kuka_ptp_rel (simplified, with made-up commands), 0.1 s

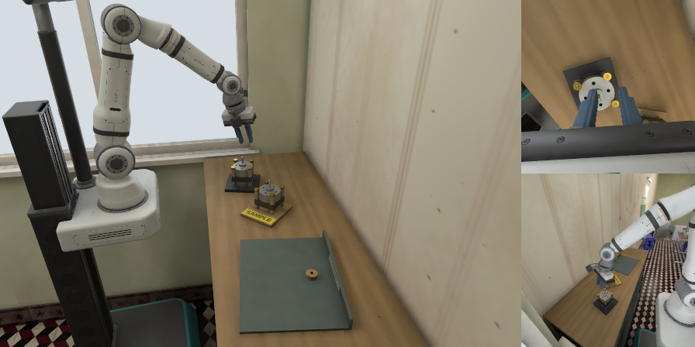R joints -11 7 122 1 36 130, 508 88 181, 25 6 -97, 85 -50 19, 27. Torso joints 539. Camera 237 -1171 735, 22 85 -48, 97 -25 -1

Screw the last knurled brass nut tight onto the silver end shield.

PTP_REL {A1 -0.06, A2 -3.30, A3 2.78, A4 -0.14, A5 -2.28, A6 0.15}
